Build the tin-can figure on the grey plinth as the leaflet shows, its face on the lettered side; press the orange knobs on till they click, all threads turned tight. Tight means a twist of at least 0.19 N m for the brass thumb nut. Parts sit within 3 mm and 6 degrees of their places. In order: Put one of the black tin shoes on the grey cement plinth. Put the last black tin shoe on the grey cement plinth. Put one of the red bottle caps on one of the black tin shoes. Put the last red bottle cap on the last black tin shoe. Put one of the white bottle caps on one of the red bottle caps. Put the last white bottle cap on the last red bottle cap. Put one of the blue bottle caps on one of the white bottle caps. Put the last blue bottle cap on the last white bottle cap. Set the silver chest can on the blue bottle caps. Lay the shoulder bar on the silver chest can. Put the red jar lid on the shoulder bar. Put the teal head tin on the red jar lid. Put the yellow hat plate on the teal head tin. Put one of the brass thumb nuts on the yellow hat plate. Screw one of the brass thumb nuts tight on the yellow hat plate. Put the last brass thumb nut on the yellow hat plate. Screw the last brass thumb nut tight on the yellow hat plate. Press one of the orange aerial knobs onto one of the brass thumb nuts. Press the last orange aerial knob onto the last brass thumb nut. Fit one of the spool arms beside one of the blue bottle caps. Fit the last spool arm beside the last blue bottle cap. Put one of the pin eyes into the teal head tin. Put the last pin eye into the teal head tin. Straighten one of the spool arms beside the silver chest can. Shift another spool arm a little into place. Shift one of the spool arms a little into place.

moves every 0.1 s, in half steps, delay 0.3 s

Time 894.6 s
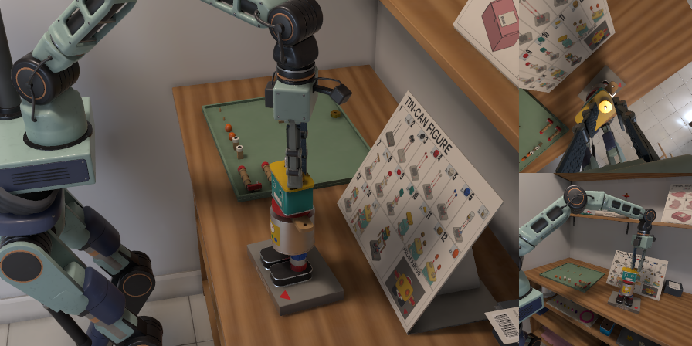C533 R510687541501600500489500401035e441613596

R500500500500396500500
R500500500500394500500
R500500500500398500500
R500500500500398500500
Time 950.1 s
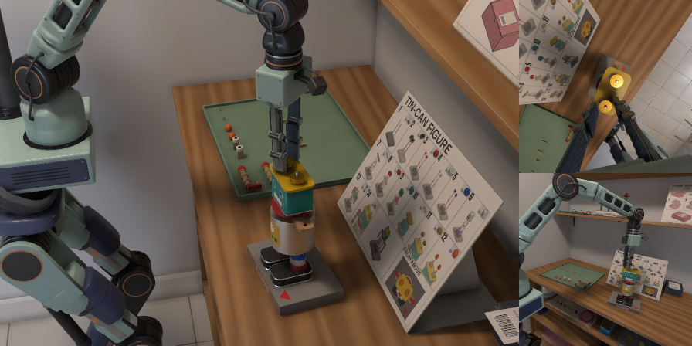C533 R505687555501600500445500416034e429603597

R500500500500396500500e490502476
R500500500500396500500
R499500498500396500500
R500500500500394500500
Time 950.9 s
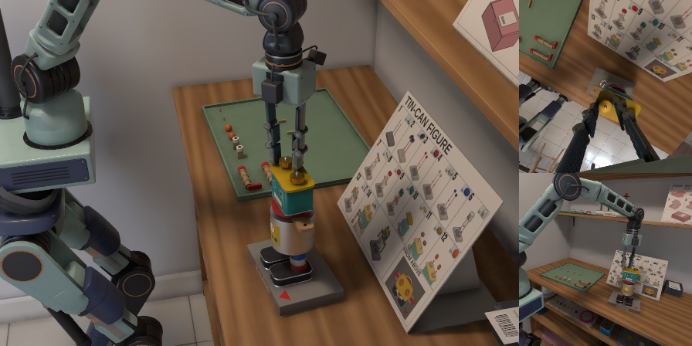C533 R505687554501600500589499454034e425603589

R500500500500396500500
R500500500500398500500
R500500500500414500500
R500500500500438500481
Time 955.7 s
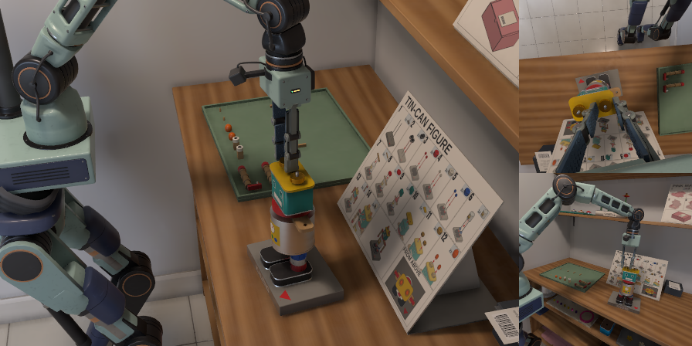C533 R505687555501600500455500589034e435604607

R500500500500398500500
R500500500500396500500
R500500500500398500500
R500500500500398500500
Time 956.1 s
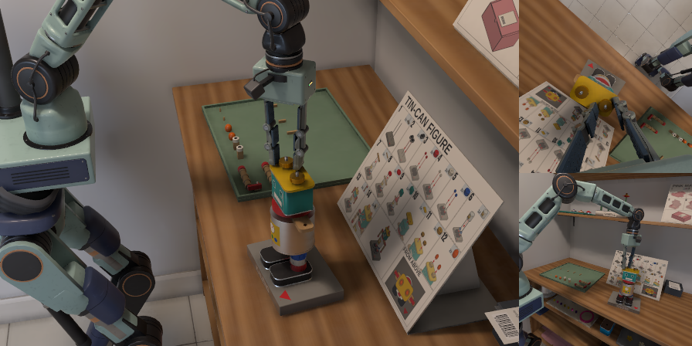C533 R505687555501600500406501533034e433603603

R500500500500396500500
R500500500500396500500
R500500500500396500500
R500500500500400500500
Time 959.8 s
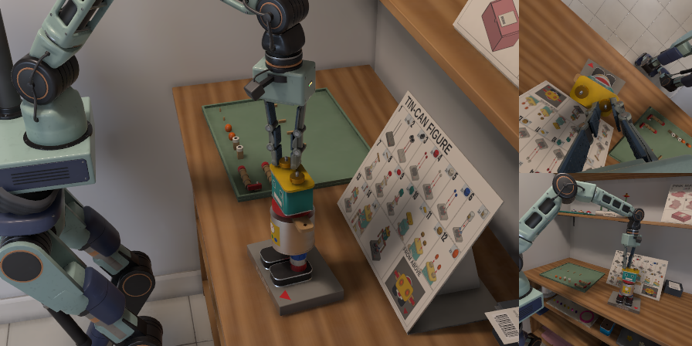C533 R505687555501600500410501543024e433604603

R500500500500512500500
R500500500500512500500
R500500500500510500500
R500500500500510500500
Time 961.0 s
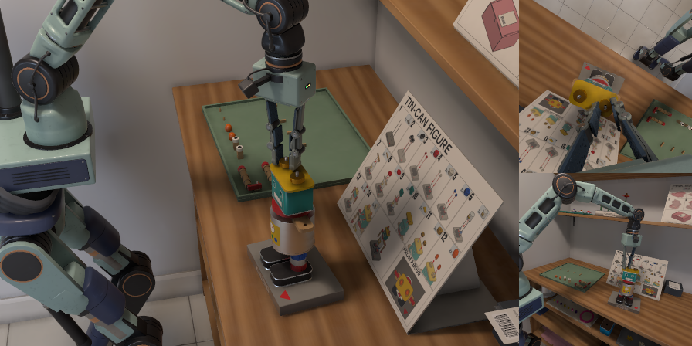C533 R505687555501600501417501555024e434604604

R500500500500516500500
R500500500500528500500
R500500500500534500500
R500500500500532500500
R500500500500522500500
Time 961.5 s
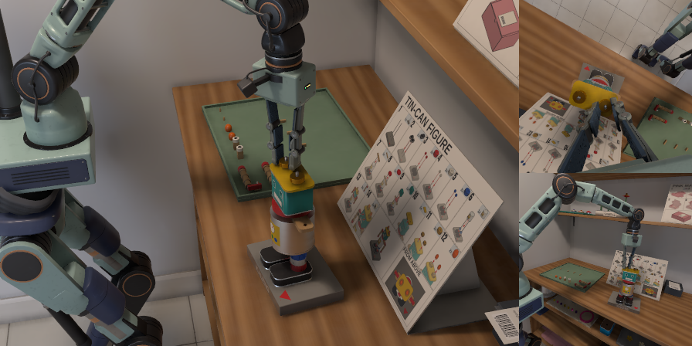C533 R505687555501600501421501561025e434604604

R500500500500514500500
R500500500500512500500
R500500500500512500500
R500500500500512500500
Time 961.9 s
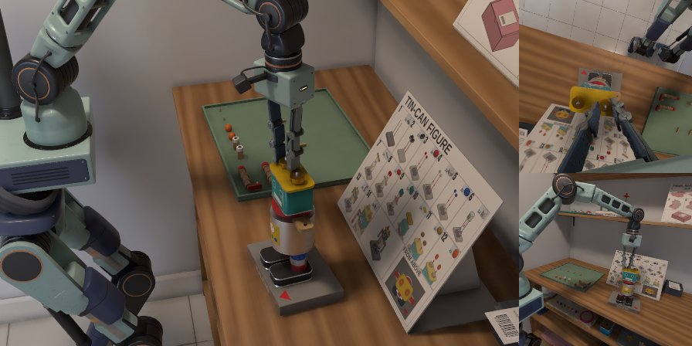C533 R505687554501600500434500575025e434604605

R500500500500514500500
R500500500500522500500
R500500500500528500500
R500500500500532500500
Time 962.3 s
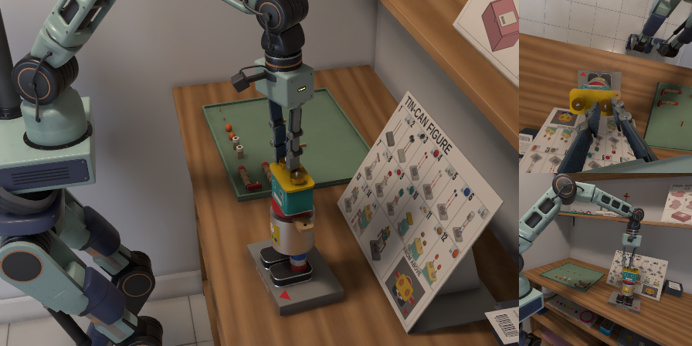C533 R505687555501600500441500581025e435604606

R500500500500528500500
hold
R500500500500506500500
hold
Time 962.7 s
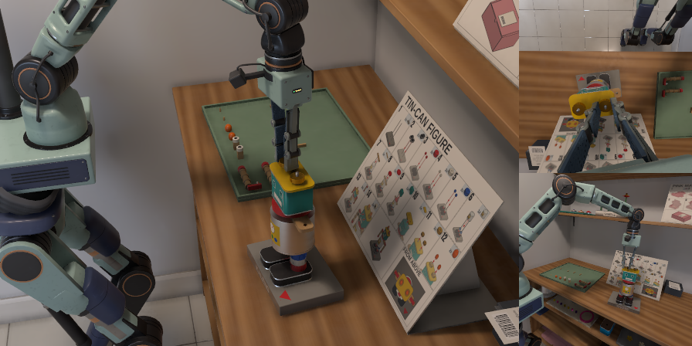C533 R505687555501600500456500590025e435604607

hold
R500500500500502500511
hold
hold
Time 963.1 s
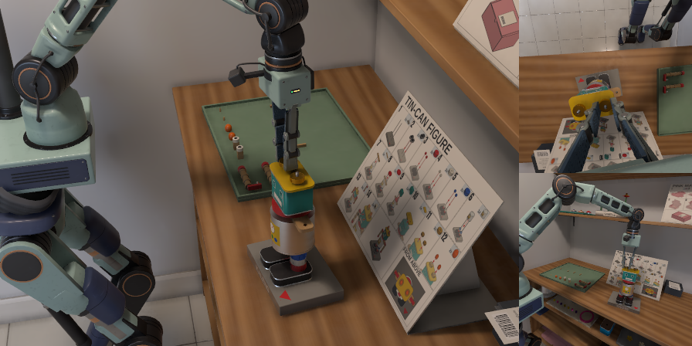C533 R505687555501600500462500593024e435604607

hold
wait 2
R500482500
R498460501
R496442513500498500500
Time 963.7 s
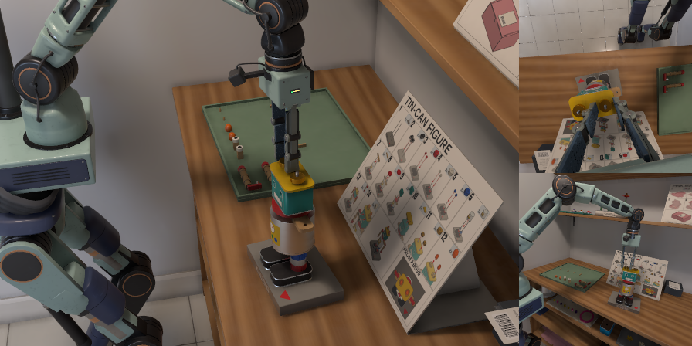C533 R505688555501600500463500593036e435605607

R491440531501494502500
R484460557501490502500
R481484582500486500500
R477510595500480500500
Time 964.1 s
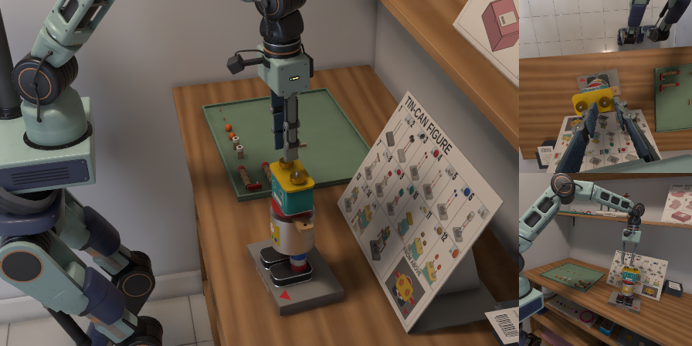C533 R505682555502600500463500593036e434603608

R475526600500474500497
R474538599501472502497
R476544598501472502500
R475548596501470502500
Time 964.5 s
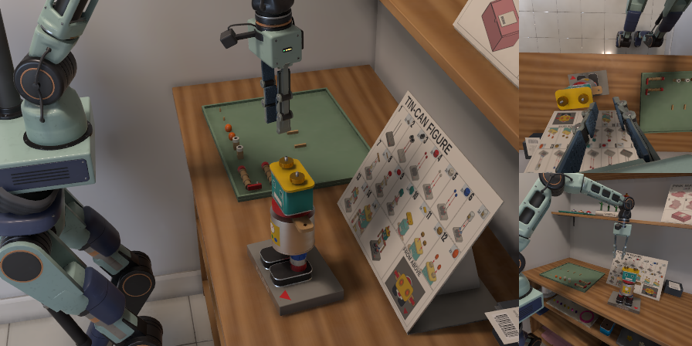C533 R501676571501600501453500588036e425596615

R477550595500470500500
R476552593500472500500
R477554592500472500500
R477554592500472500500
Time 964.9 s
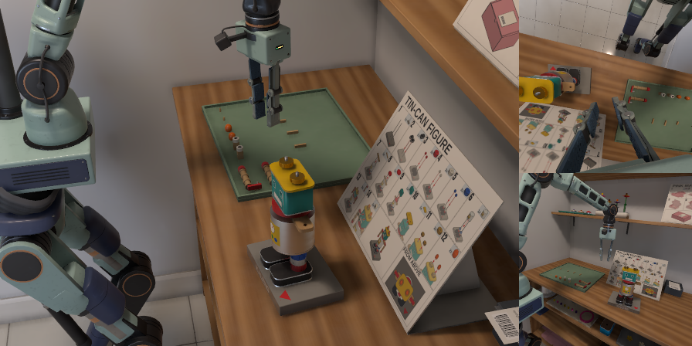C533 R495685592501600501435500576033e416592621

R476554591501472502500
R476554591503472501500
R478556590502472499500
R476556591500472500500
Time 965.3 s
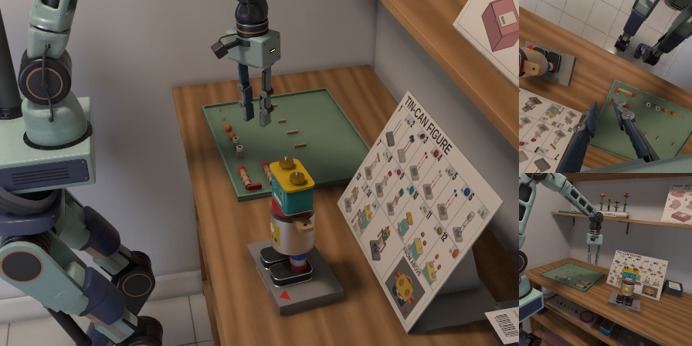C533 R490697613501600500420501560033e412590626

R476556591500472500500
R476556591500472500500
R476556591502472499500
R476556591503472501500
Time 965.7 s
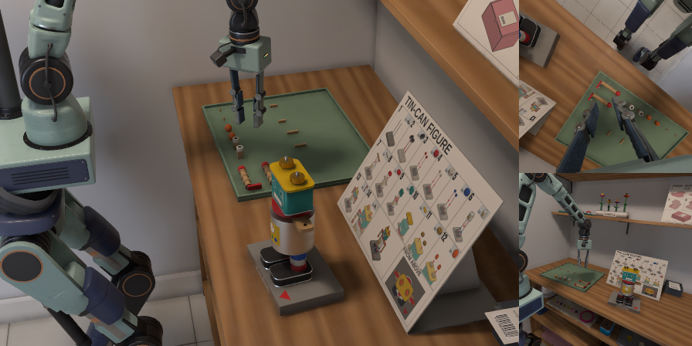C533 R485709632501600500409501542033e412591630

R476554591501472502500
R476552591500474500500
R478550590502476499500
R477546588502482499500e523522536
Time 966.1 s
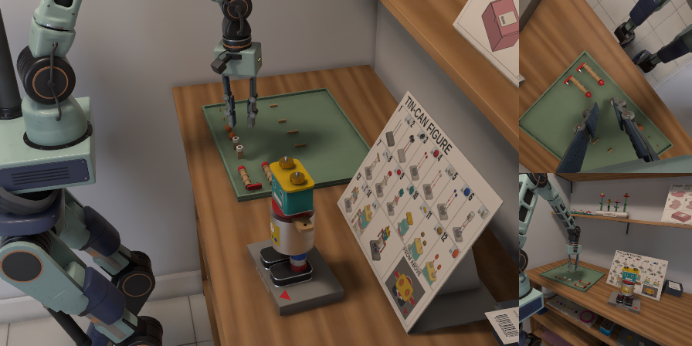C533 R481721652500600500402500522033e417593637

R480540580502488499500
R483530560
R490520541
R497508520
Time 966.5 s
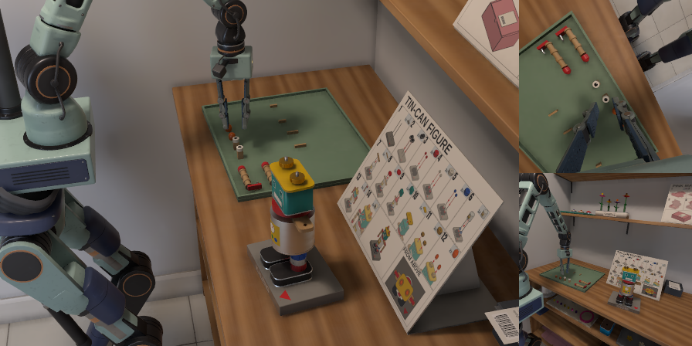C533 R476732671500600500400500505033e422598646

R498502505
hold
hold
R500512500
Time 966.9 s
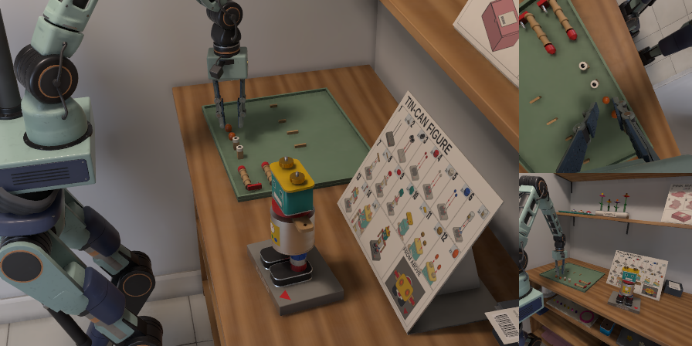C533 R473737681500600500400500502033e424601651

R500524500
R500534500500498500500
R500536500
R500530500
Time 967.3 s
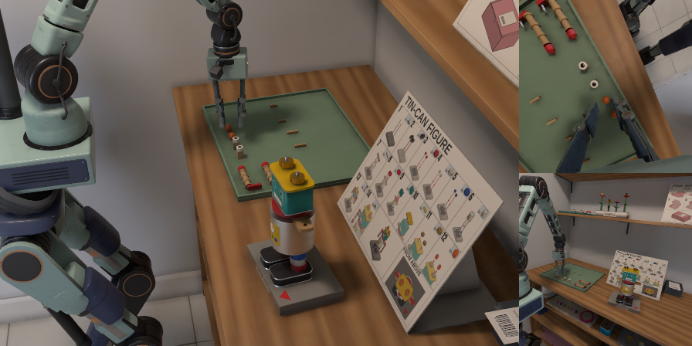C533 R473738681501600500400501502033e424601652

R500518500
R500508500
hold
R500500500
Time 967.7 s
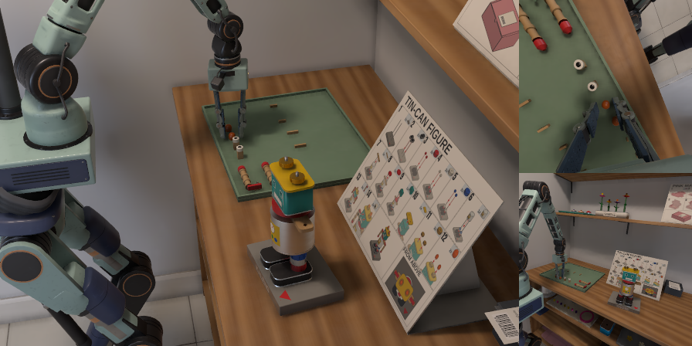C533 R473745681500600500400500501033e428605654

R500500500500500500467
hold
hold
hold
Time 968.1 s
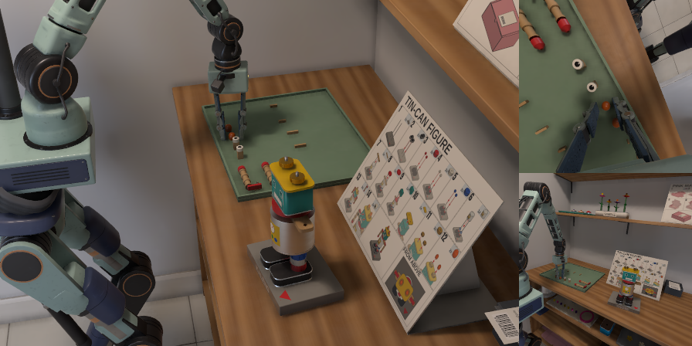C533 R473746681501600500400501502032e429605654

hold
hold
hold
hold
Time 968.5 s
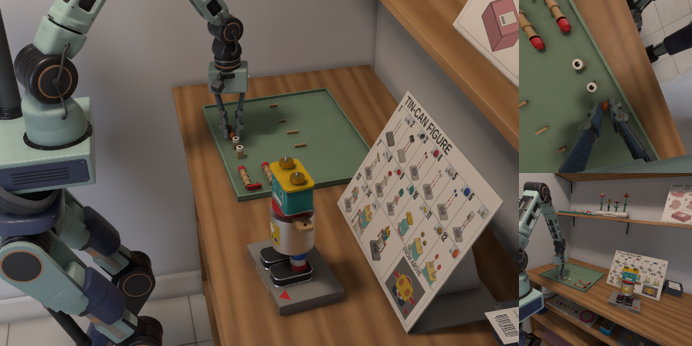C533 R473746681501600500400501502016e429605654

R499482498
R502460495
R507440474
R513430451
R517424433500502500500
R521428422500504500500
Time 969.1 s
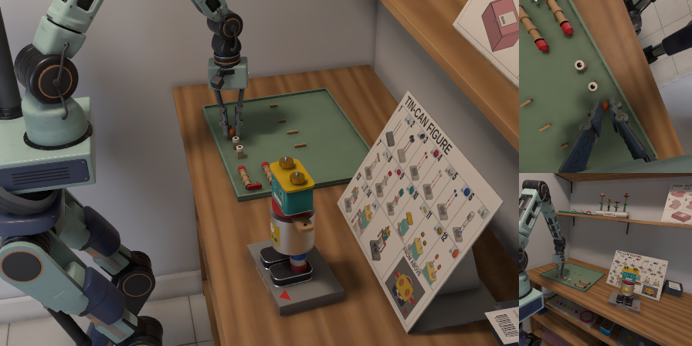C533 R473742681501600501400501501016e426603653

R523434417
R524438414498504501500
R525440413498504501500
R524440411498504501500
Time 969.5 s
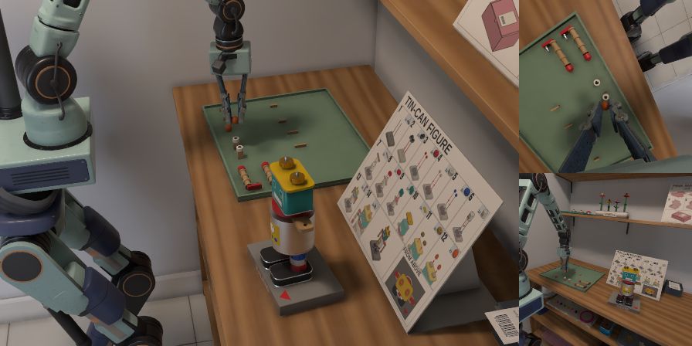C533 R477726667501600501400501503016e418595642

R524442409498504501500
R524446409498504501500
R524446407498504501500
R526446406498504501500
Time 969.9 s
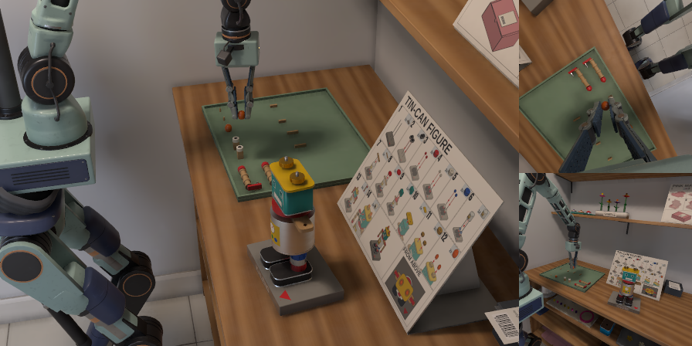C533 R482713648501600501400501506016e412591633

R526450406498504501500
R524452407500504500500
R523452405500504500500
R525454404498504501500
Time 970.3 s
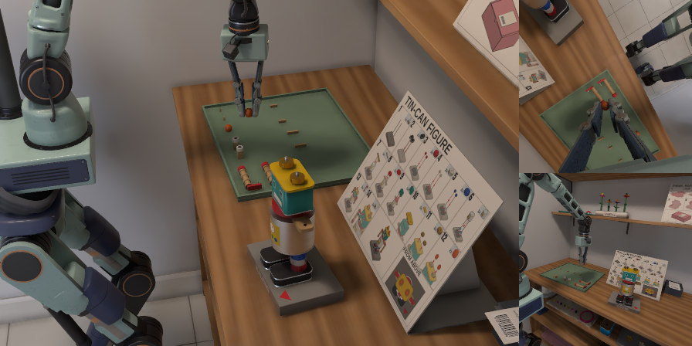C533 R486702630501600501400501508016e409589627

R528456405498504501500
R528456405498504501500
R524458402499504498500
R524460402499504498500
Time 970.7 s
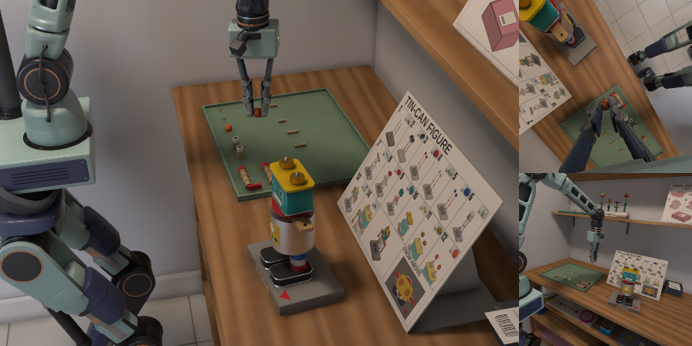C533 R492690607501600501401501511016e411590623

R526462401500504500500
R528466401498504501500
R527470399497504499500
R528472396499504498500
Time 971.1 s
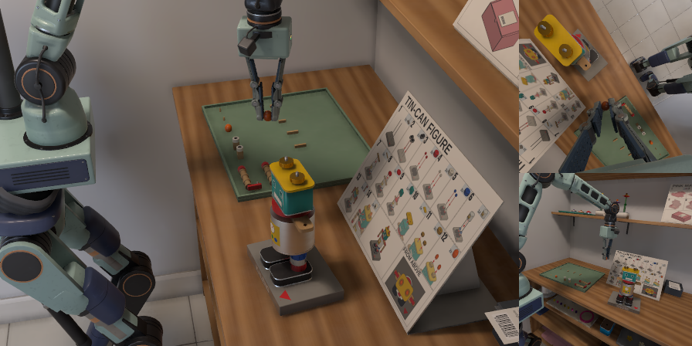C533 R498680586501600500401501514016e418593618

R528480396500504500500
R528490396500504500500
R524510407
R519526427
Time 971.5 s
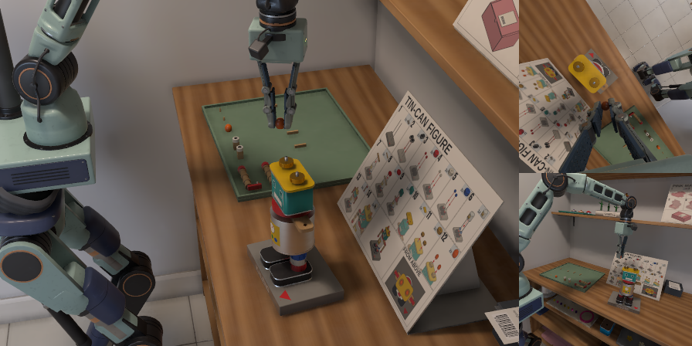C533 R503673564501600500402501517016e428599609

R513534455497502499500
R509534478
R504522494
hold
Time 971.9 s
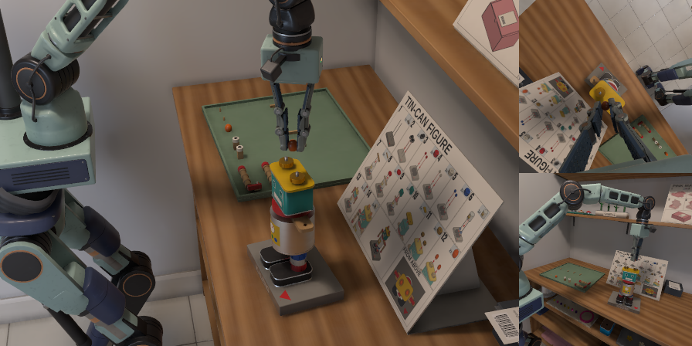C533 R508674544500600501402500519016e439610596

hold
hold
hold
R500504500502500499500
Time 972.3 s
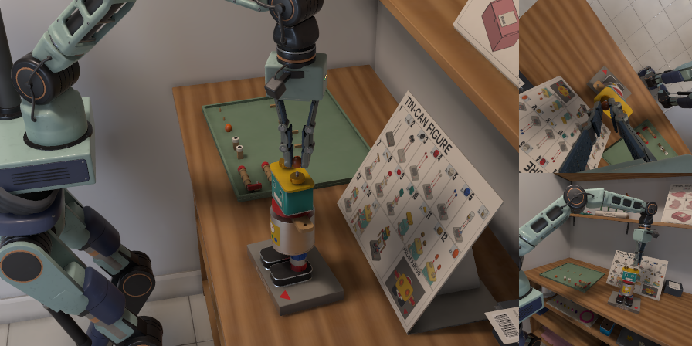C533 R509679541500600500402500520016e440612595

R500510500
R500512500
R500510500
R500510500
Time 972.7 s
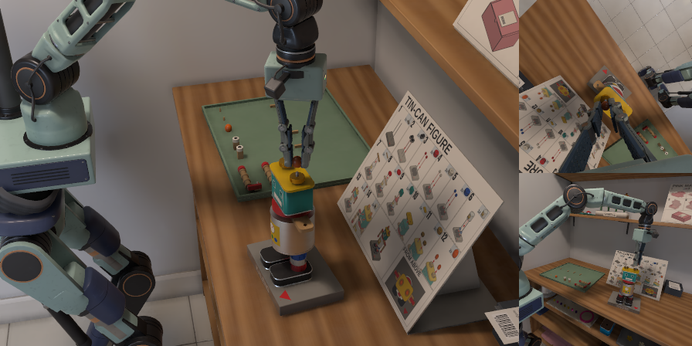C533 R509680541501600500402501520016e440612595

R498510501
R500510500
R500510500
R500512500
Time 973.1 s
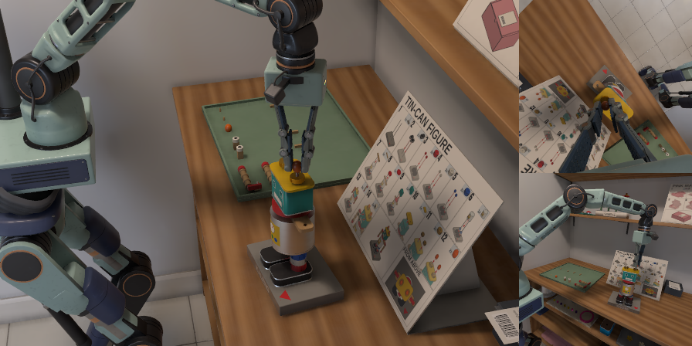C533 R509682541501600500402501520016e440612595

R500510500
R500512500
R500516500
R500520500
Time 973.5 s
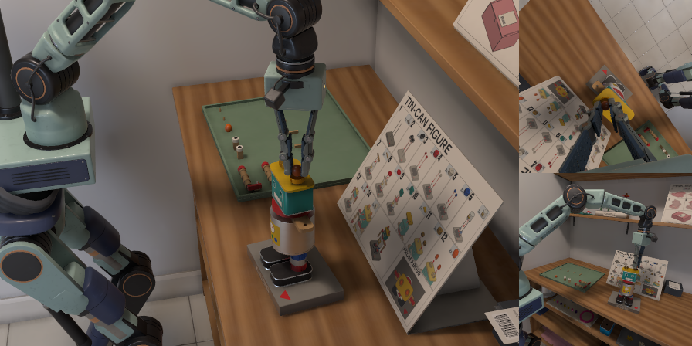C533 R509684541501600500402501520016e440612595

R500524500
R500524500
hold
hold
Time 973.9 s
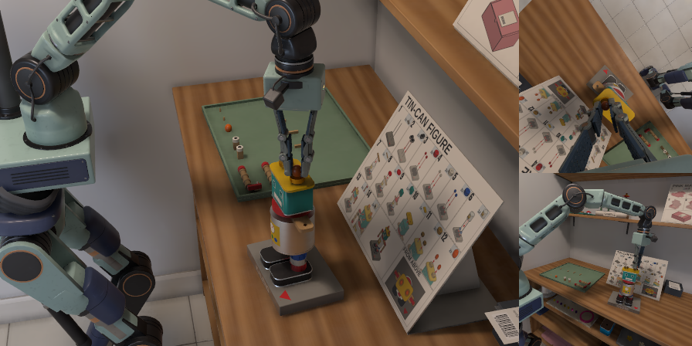C533 R509684541502600500402502520016e440612596

R500508500501500502500
R500496500500500500500
R500492500
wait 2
R498500501
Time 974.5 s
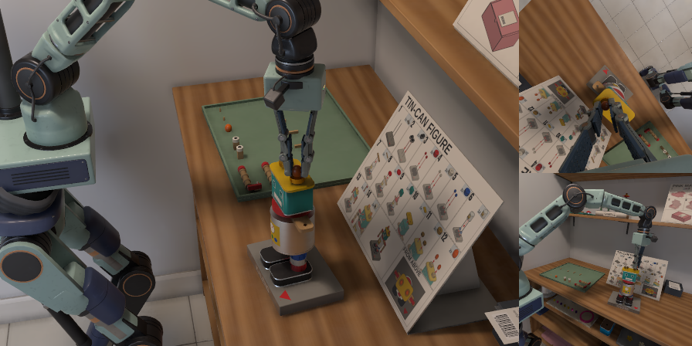C533 R509684541502600500402502520016e440612596

hold
hold
hold
R500500500500500500513
hold
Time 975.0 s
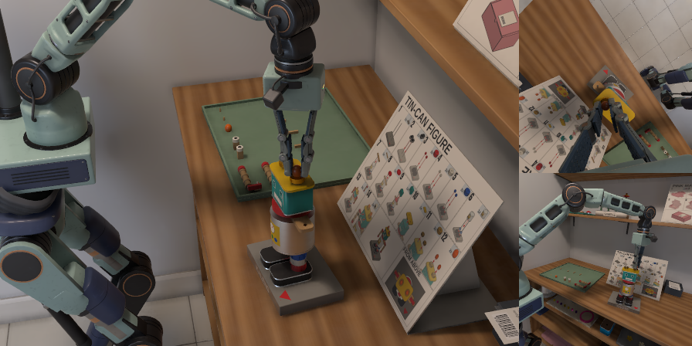C533 R509684541502600499402502520016e439611596

hold
hold
hold
hold
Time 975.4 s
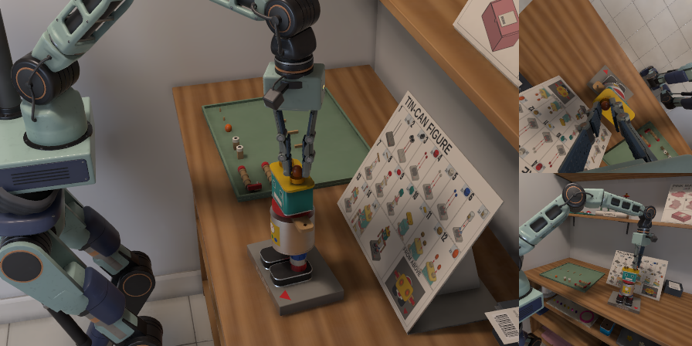C533 R509684541502600499402502520025e439611596

R500478500
R499458503
R495452516
R489464535
R483482565500498500500
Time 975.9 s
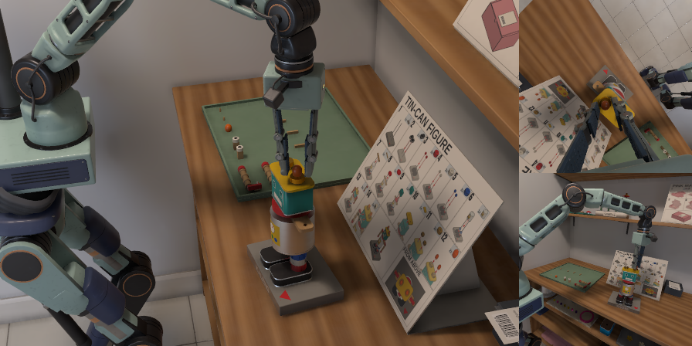C533 R509682541502600500402502520029e439611596

R477504588500496500500
R474520599500494500500
R474528599501492502500
R475532596501492502500
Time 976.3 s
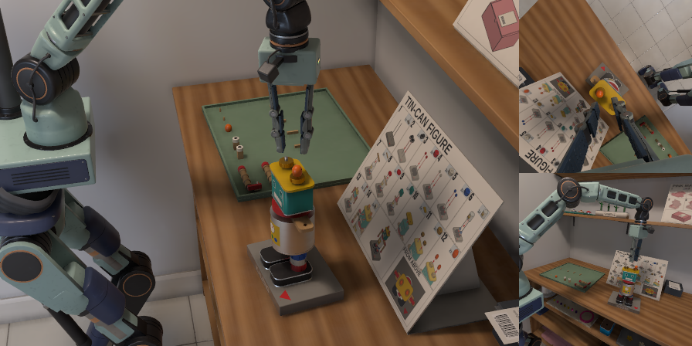C533 R507675549502600499402502519029e435606601

R476536598501490502500
R475538596501490502500
R475540596501490502500
R475540596501492502500
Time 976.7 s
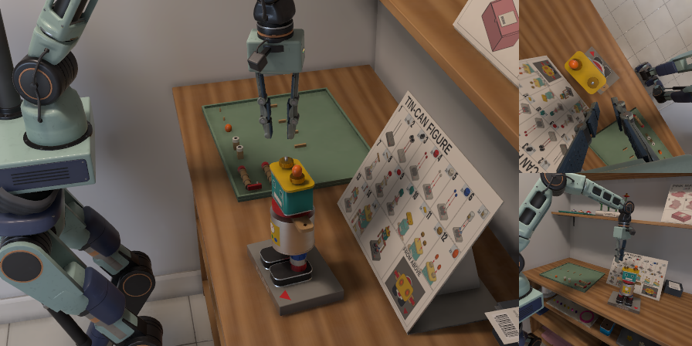C533 R502681570502600499401502514029e425597613

R476540593500492500500
R476542593500490500500
R475544596503490501500
R475546596501490502503
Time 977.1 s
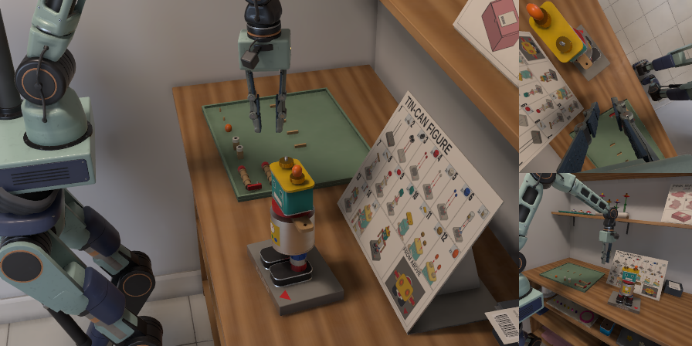C533 R496689591502600499400502507029e417592620

R477544595500490500500
R477544595500490500500
R476544593503492501500
R474546594503492501500
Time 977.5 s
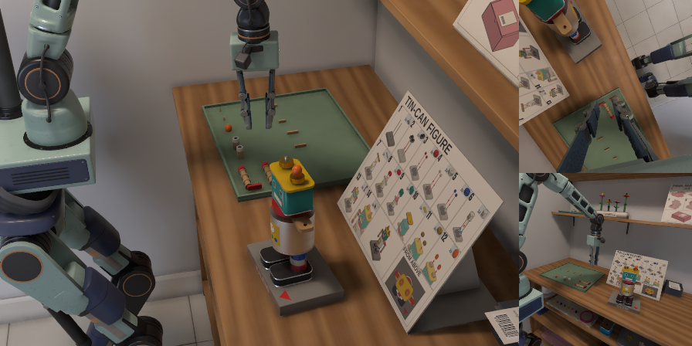C533 R491699611501600499400501500031e413590624

R476546593501490502500
R476546593500490500500
R477544592502490499500
R474544594502490499500
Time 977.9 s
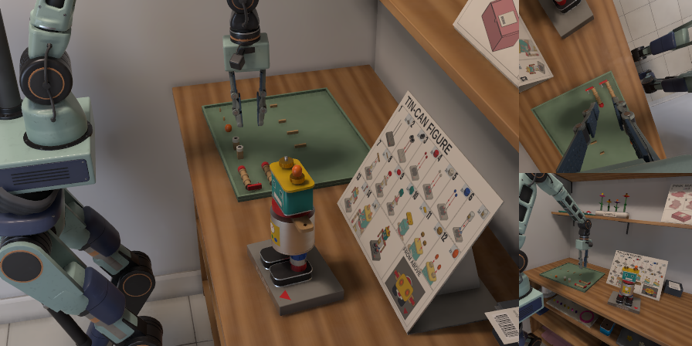C533 R486709632501600500400501493032e412591629

R476544593502492499500
R476546593501492502500
R475546596501490502500
R477544595502490499500
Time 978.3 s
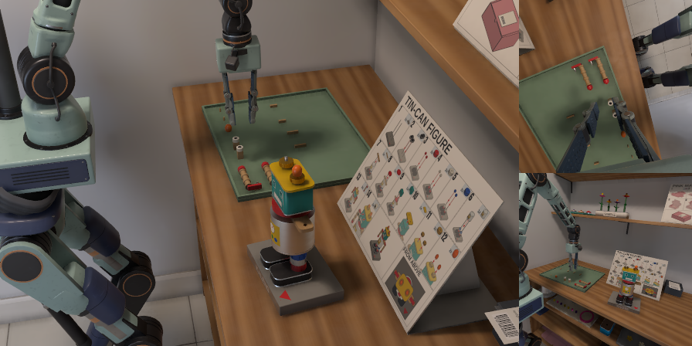C533 R481719652501600500401501485032e415593636

R474544594502492499500
R477540588
R481534577502498499500
R485524559502498499500
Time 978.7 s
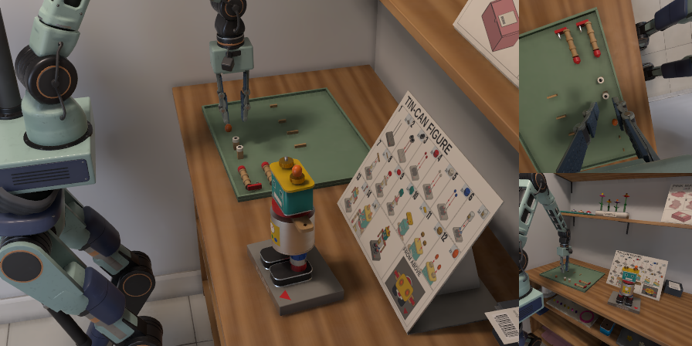C533 R476728673501600500402500479032e420597646

R489516539
R495508521
hold
hold
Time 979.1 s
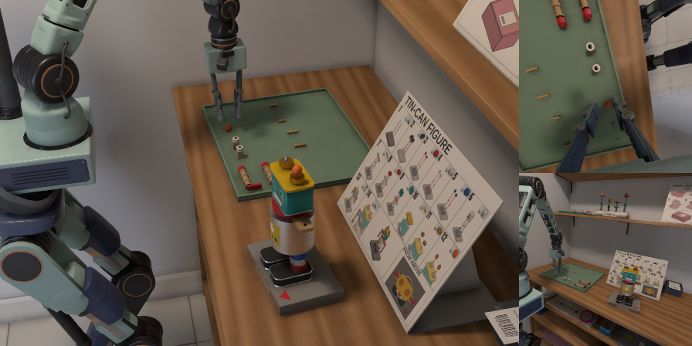C533 R471736689501600500403501476032e422602656

hold
R499512498
R499524498e518512500
R499536498501498502500e522516504
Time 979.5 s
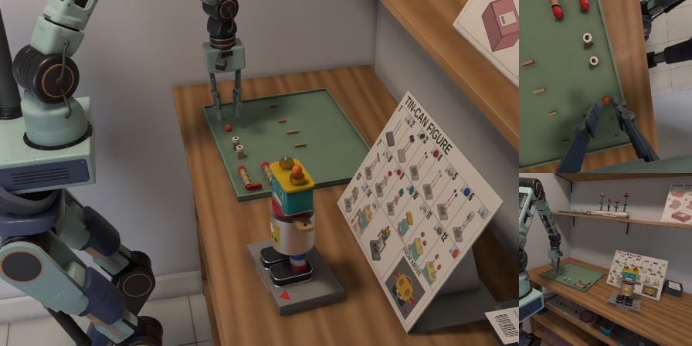C533 R471737692501600500403501476032e422603657

R502536499e521518510
R500530500e515514508
R500518500
R499510498
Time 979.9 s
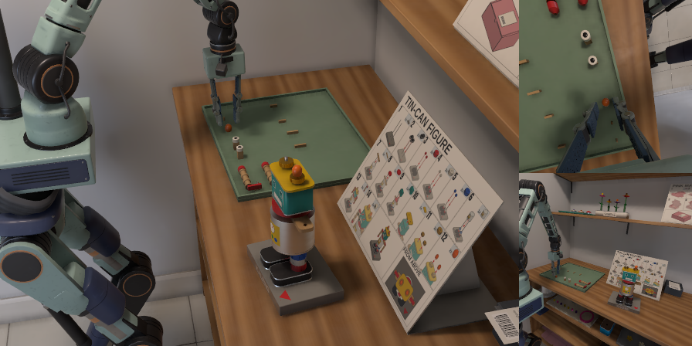C533 R470741692501600500403501476032e425605658

hold
hold
R500498500500500500467
hold
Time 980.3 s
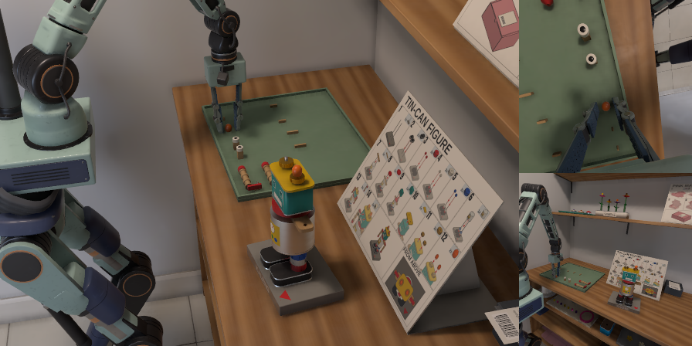C533 R471746692500600501403500475032e428607659

hold
hold
hold
hold
